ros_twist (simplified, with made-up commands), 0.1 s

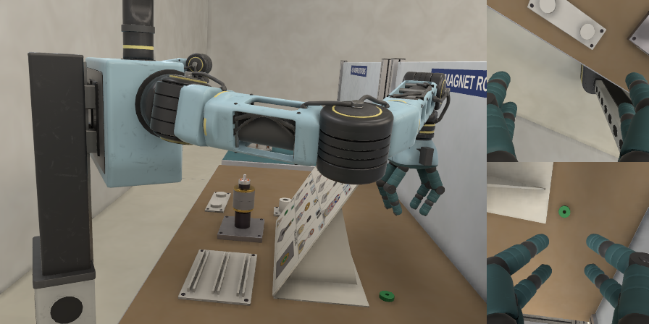R 497 -325 1057, -1 -1 -100, 95 -32 0, 37, tips 19 -27 131, 19 26 131, -19 26 131, -19 -26 131. L 310 351 1076, 0 0 -100, 0 -100 0, 112, tips 19 66 131, 19 -66 131, -19 -66 131, -19 66 131. Base. Camera -139 -888 1314, 43 87 -23, 90 -43 5

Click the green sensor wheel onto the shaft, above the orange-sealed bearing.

right_twist: {linear: {x: -0.005, y: -0.014, z: -0.222}, angular: {x: 0.04, y: -0.02, z: 0.37}}
right_gripper: {position: 0.037}
right_thumb: {thumb_x: 0.000, thumb_y: 0.000, thumb_z: 0.000}
right_index: {index_x: 0.000, index_y: 0.000, index_z: 0.000}
right_middle: {middle_x: 0.000, middle_y: 0.000, middle_z: 0.000}
right_ring: {ring_x: 0.000, ring_y: 0.000, ring_z: 0.000}
left_twist: {linear: {x: 0.000, y: 0.000, z: 0.000}, angular: {x: 0.00, y: 0.00, z: 0.00}}
left_gripper: {position: 0.112}
left_thumb: {thumb_x: 0.000, thumb_y: 0.000, thumb_z: 0.000}
left_index: {index_x: 0.000, index_y: 0.000, index_z: 0.000}
left_middle: {middle_x: 0.000, middle_y: 0.000, middle_z: 0.000}
left_ring: {ring_x: 0.000, ring_y: 0.000, ring_z: 0.000}
cmd_vel: {linear: {x: 0.000, y: 0.000}, angular: {z: 0.00}}
